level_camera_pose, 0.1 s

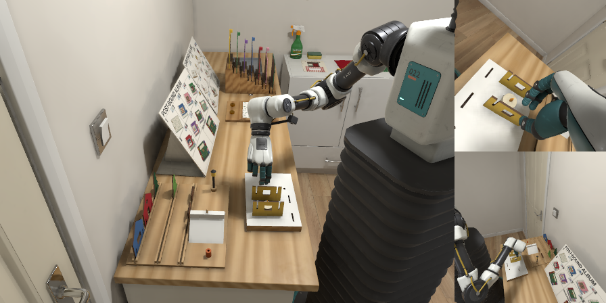R 118 693 843, -1 100 -2, -3 -2 -100, 16, tips 15 31 124, 24 62 125, 7 63 126, -10 41 65, -21 39 59. Base. Camera 810, 0 57 82, 100 0 0
R530673461499600498497498400016t500500500i500500500m500500500r500500500l500500500 B500500500

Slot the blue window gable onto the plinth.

R522672463498600498481498402017t500499500m501500500
